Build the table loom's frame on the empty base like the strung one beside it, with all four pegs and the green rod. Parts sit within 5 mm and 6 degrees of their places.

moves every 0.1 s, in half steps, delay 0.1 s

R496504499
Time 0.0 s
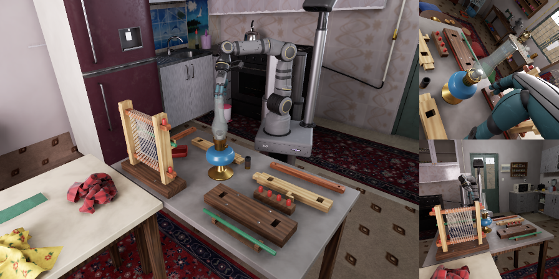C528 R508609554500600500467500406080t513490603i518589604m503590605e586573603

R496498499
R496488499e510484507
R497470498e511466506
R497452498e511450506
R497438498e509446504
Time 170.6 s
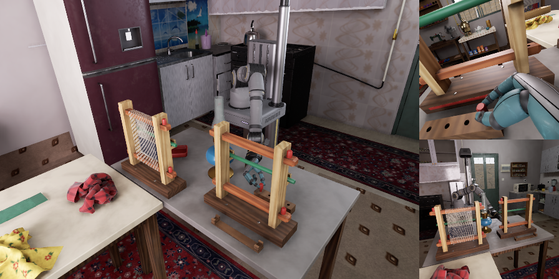C528 R539670471545550426411513455004t513526604i514549606m505537556e545590571

R497470500
R499474499t502513496m500500498
R499480499
R497486497
hold
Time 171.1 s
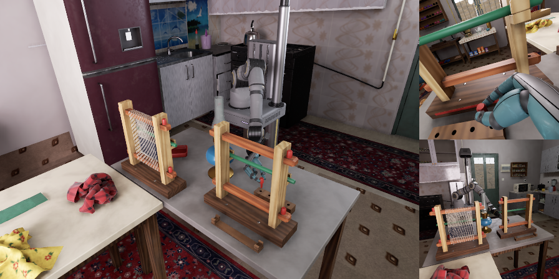C528 R540663471545550426411513455004t513525605i513549606m506537554e545585573

R496498499
hold
hold
hold
R496486502501500499500
R493468505503498500500
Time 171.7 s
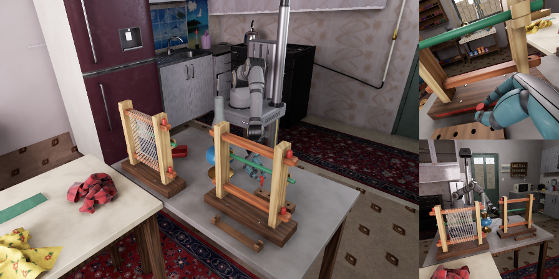C528 R539662471545550426411513455004t514525605i513549606m506537553e545584573

R488442508506498500500
R485426511510498501500
R481406512513498501500
R478390513514496502500
R474380514514496502500
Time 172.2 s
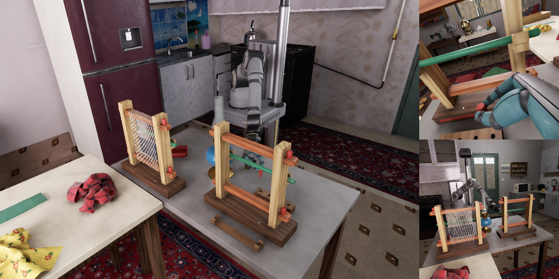C528 R538650473545553429412514455004t514525605i513549606m506537553e544575578

R471376512514496502500
R468378512513494501500
R467378511514494499500
R465378509514492499500e489460546
R464378508517490499500e482468538
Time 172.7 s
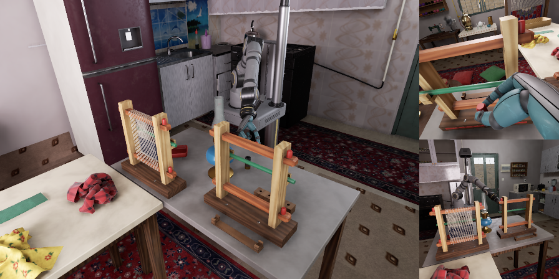C528 R533624476547560436413518453004t514525605i513549606m506537553e544563589

R455382506518484497500e468478525
R444390503518480495500t500514496m500501499
R422410506514474491500
R404434512508470488500
R387462523499470489500
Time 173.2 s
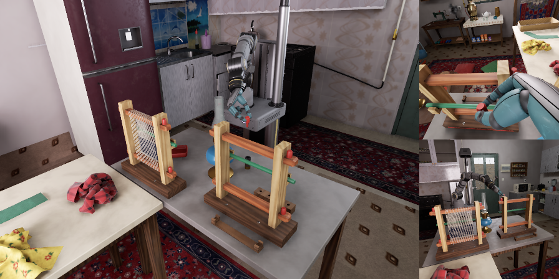C528 R524600477555566449419526447005t513526605i513549606m506538553e536560592

R380486530492472491500
R384514531488474492500
R394540523484476494500
R414572509483480495500
R435598495480482496500
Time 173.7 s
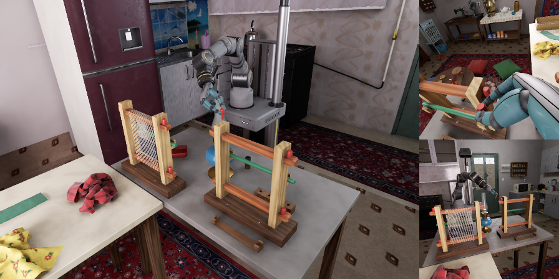C528 R501597483568560459434528431005t513526605i513549606m506538552e519564591

R455616484480486498500
R467626476482490500500
R477628474483492501500
R483630474483492501500
R484628473486492501500
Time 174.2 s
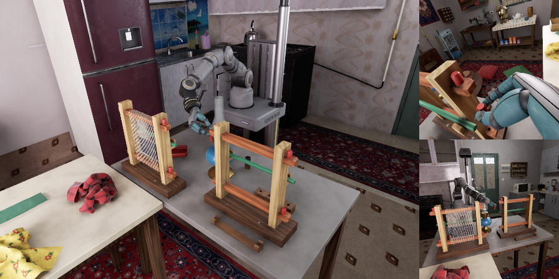C528 R492619481573554459442519421005t513526605i513549606m506538552e507574587

R488626471486494501500
R499612467489496501500
R514594467492498501500
R526568464494498500500
R532548467
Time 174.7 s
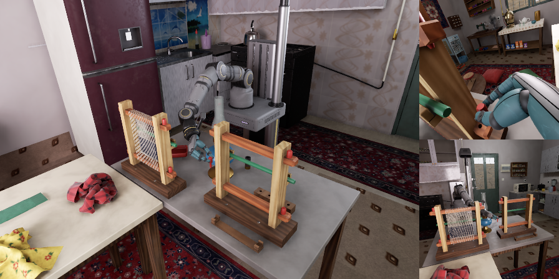C528 R492643475575551457445511417005t513526605i513549606m506538552e500591582

R528530471
R520520478
hold
hold
hold
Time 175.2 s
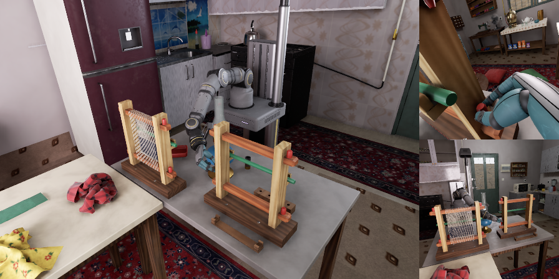C528 R498650470575550457446510417005t513526605i513549606m506538552e502597579

R496502496
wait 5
R494502495
hold
hold
hold
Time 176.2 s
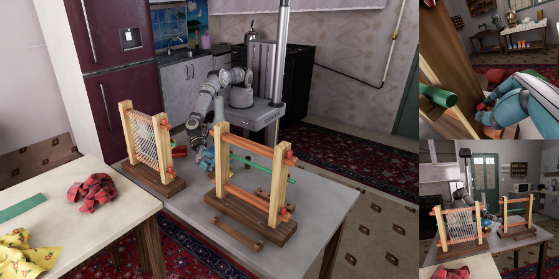C528 R498650470575550457446510417005t513526605i513549606m506538552e502598578

hold
R496506496497500500500e503484503
R496508496494502500500
R496510496
R496510496
R496510496
R496514496
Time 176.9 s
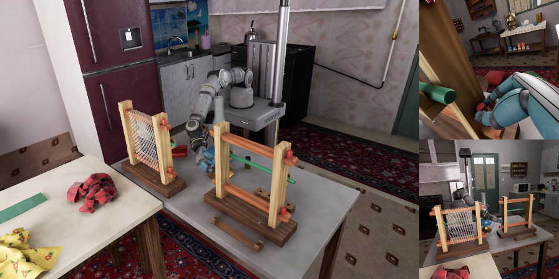C528 R498651470574549455445508417005t513526605i513549606m506538552e502598578

R496516496
R494518498
R494518498
R494518498
R496518496
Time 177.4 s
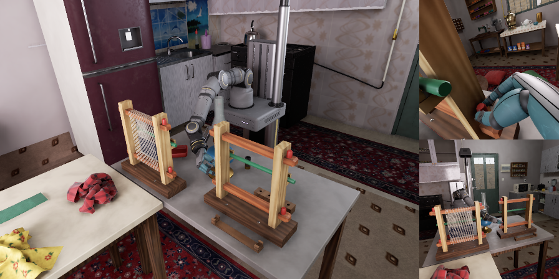C528 R498653470575549455445508417005t513526605i513549606m506538552e502600578

R496518496
R496518496
R496518496
R496516496
R496516496
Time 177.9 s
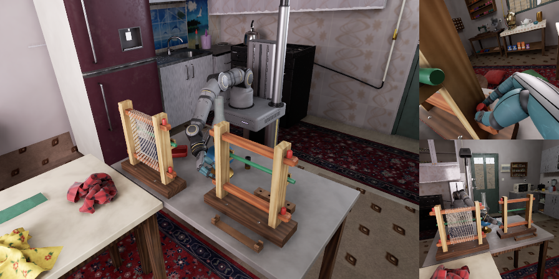C528 R498657470575549455445508417005t513526605i513549606m506538552e502602578

hold
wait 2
Rt500507498i501493498
Rt499500500i500499500
Rt500499500i500501500
Rt500498500i500502500
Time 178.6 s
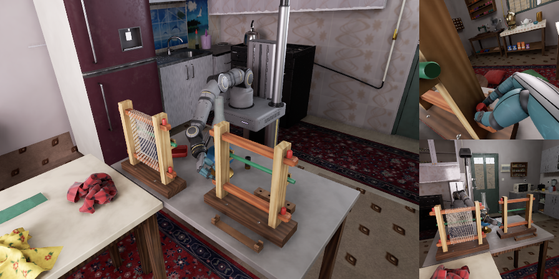C528 R498658470574549455445508417006t513524605i513550606m506538552e502603578

Rt500498500i500502500
Rt500498500i500503500
Rt500493499i500510499m500499504
Rt500494500m500499503
Rt500497500m500499506
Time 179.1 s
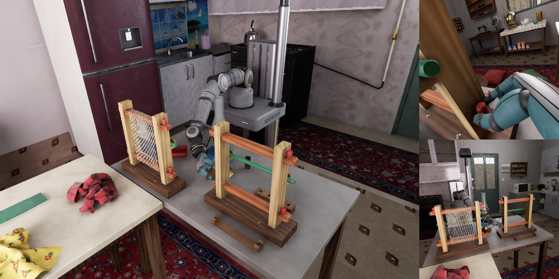C528 R498658470574549455445508417014t513520604i513555606m506537554e502603578

Rm500500505
R489500501i500501500m500500505
R478494507m500500504
R465484515
R455474524
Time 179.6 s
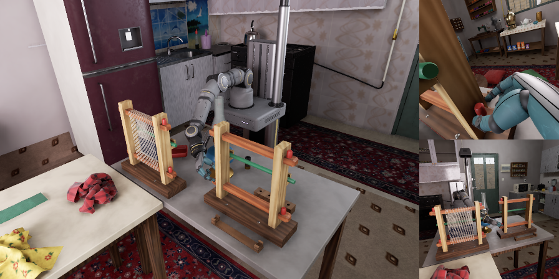C528 R496657471574549455445508417018t513518605i513561605m506537561e501603578

R461456526
R473432527
R489420533500498500500
R490422553
R484440569
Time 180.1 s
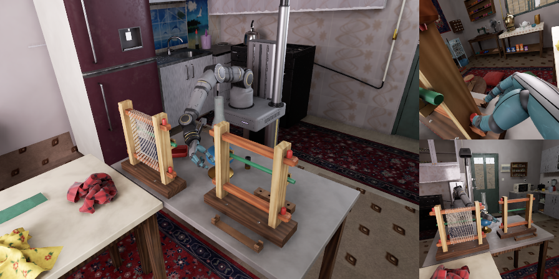C528 R491645477574549455445507417017t513518605i513561605m506537562e499593583

R474460578
R470480573
R468494563
R472502547
R476504533
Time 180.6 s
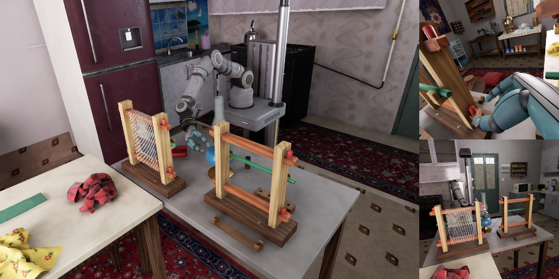C528 R487638492575549455445507417017t513518605i513561605m506537562e496578593

R483506519
hold
R493504502
hold
hold
